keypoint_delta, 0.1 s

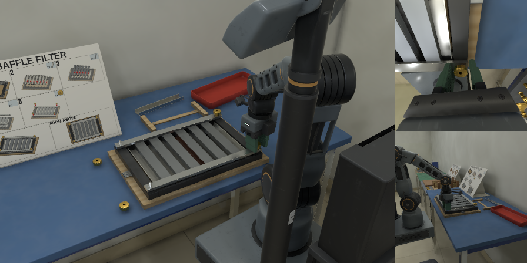R 180 717 1007, 0 100 0, 77 0 64, 33. Base. Camera 766, 1 56 83, 100 -1 0

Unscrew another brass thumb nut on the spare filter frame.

R500500500488500524511500476 B500500500
